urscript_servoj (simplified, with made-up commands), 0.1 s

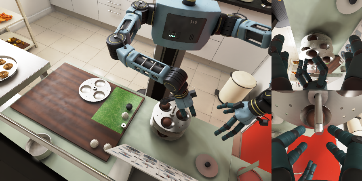R joints 81 19 -78 78 -80 75 45, 508 47 156, -9 49 -87, -98 -18 0, 38, tips 18 -28 131, 19 27 131, -19 27 131, -19 -27 131. L joints 109 34 -115 66 -48 79 9, 566 172 190, -10 -37 -92, 97 -26 0, 112, tips 19 66 131, 19 -66 131, -19 -66 131, -19 66 131. Torso joints 664. Base. Camera 973 -187 776, -65 -1 -76, -12 99 9
right: servoj([1.4145, 0.3365, -1.3570, 1.3579, -1.3911, 1.3098, 0.7913])
right: rq_move(167)
right: set_thumb([0.018, -0.028, 0.131])
right: set_index([0.019, 0.027, 0.131])
right: set_middle([-0.019, 0.027, 0.131])
right: set_ring([-0.019, -0.027, 0.131])
left: servoj([1.9055, 0.5950, -2.0155, 1.1565, -0.8299, 1.3807, 0.1610])
left: rq_move(0)
left: set_thumb([0.019, 0.066, 0.131])
left: set_index([0.019, -0.066, 0.131])
left: set_middle([-0.019, -0.066, 0.131])
left: set_ring([-0.019, 0.066, 0.131])
set_torso([0.664])
set_base([0.000, 0.000, 0.0000])

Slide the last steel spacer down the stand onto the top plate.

right: servoj([1.4619, 0.4472, -1.3176, 1.5549, -1.3551, 1.3546, 0.9018])
right: rq_move(181)
right: set_thumb([0.018, -0.024, 0.131])
right: set_index([0.019, 0.024, 0.131])
right: set_middle([-0.019, 0.024, 0.131])
right: set_ring([-0.019, -0.024, 0.131])
left: servoj([1.9070, 0.5959, -2.0157, 1.1598, -0.8304, 1.3800, 0.1631])
set_base([0.000, 0.000, -0.0001])
